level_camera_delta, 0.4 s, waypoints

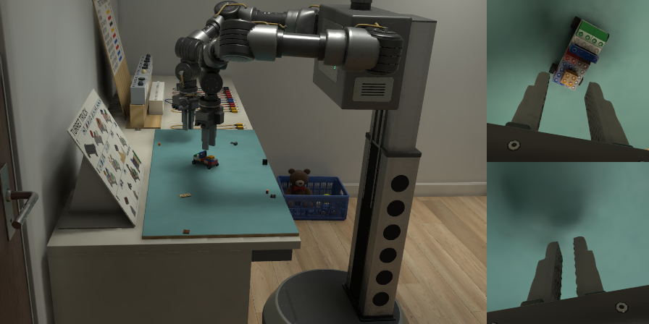R -181 599 1876, 0 100 0, 76 0 65, 14. L -88 576 1622, -1 100 0, 40 0 92, 37. Base. Camera 668, 2 36 93, 100 -4 0

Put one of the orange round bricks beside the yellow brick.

R500500499500498500501 L566499434501427499477 B500500500
